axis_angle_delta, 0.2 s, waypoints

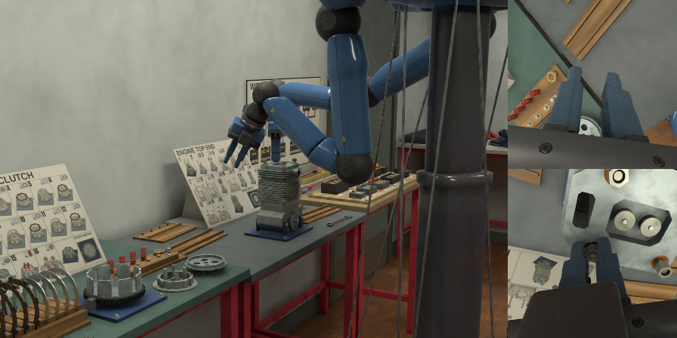R 601 139 1029, 0 0 -100, -87 50 0, 12. L 364 390 1066, 44 27 -85, -28 -86 -42, 22. Base. Camera -1344 1064 1349, 90 -39 -17, -40 -92 0

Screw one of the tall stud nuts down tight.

right position: 0.0 -0.1 0.0; rotation: -0.53 0.11 0.84 0.6; gripper: 2.0
left position: 0.0 0.0 0.0
base: -0.1 0.0 0.0
